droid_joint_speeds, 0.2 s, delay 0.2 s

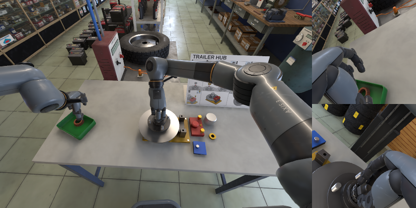R joints 83 31 -92 59 -56 99 41, 495 -37 986, -1 0 -100, -100 0 1, 20, tips 11 32 123, 25 65 124, 6 71 125, -13 41 58. L joints 110 101 -122 124 -119 50 -109, 490 303 1037, 1 0 -100, -97 -26 -1, 29, tips 18 -16 108, 27 -78 109, 6 -44 75, -13 -40 66. Torso joints 728. Head -2 49. Camera 128 -3 1480, 66 -2 -75, -4 -100 0

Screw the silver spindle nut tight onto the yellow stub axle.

[0.00, 0.01, 0.00, 0.01, 0.00, 0.00, -0.01, 0.50, 0.018, -0.039, 0.005, 0.004, 0.045, 0.001, 0.000, 0.015, 0.000, 0.000, -0.002, 0.023, 0.00, -0.01, 0.00, 0.00, 0.00, 0.01, 0.01, 0.70, 0.000, 0.000, 0.000, 0.000, 0.000, 0.000, 0.000, 0.000, 0.000, 0.000, 0.000, 0.000, 0.000, 0.00, 0.00]
